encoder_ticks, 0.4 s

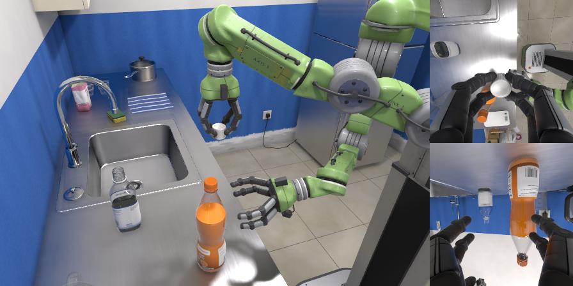R joints -38 -27 40 91 98 68 134, 559 -63 1059, 95 -21 -23, 22 98 0, 104, tips 18 -60 146, 18 60 146, -18 60 146, -18 -60 147. L joints -36 79 17 20 114 155 145, 586 -165 1245, 0 0 -100, -100 8 0, 13, tips 18 13 146, 18 -16 146, -18 -17 146, -18 16 146. Torso joints 793. Camera 814 483 1634, -27 -80 -54, -95 32 0
1612,1746,2507,3084,3160,2820,3576,104,18,-60,146,18,60,146,-18,60,146,-18,-60,147,1642,2947,2238,2271,3347,3809,3697,13,18,13,146,18,-16,146,-18,-17,146,-18,16,146,793

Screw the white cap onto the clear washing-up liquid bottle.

1791,1747,2481,3076,3288,2637,3576,105,18,-60,146,18,61,146,-18,60,146,-18,-61,146,1643,2948,2235,2272,3349,3807,3698,0,18,6,143,19,-7,143,-17,-8,143,-17,6,143,793
